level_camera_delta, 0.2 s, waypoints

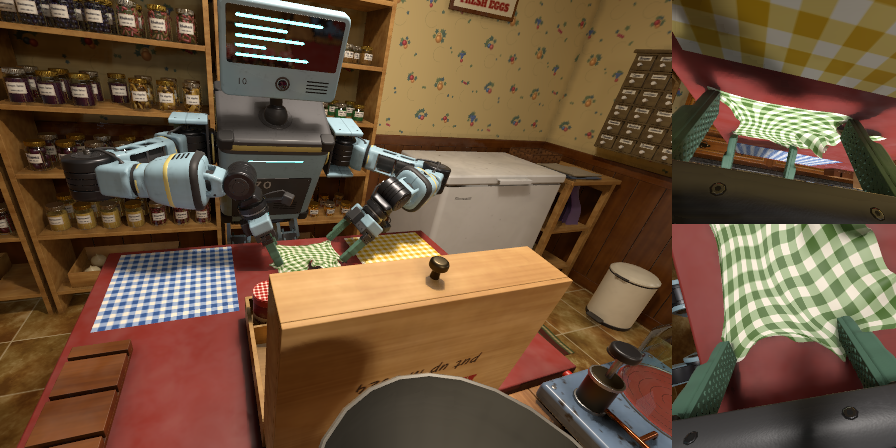R -108 452 709, 37 92 12, 32 0 -95, 84. L 54 451 762, -65 72 -23, 34 0 -94, 100. Base. Camera 468, 5 45 89, 99 -11 0

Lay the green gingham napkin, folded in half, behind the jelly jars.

R490520493499500506512 L504510497502499497502 B500500500
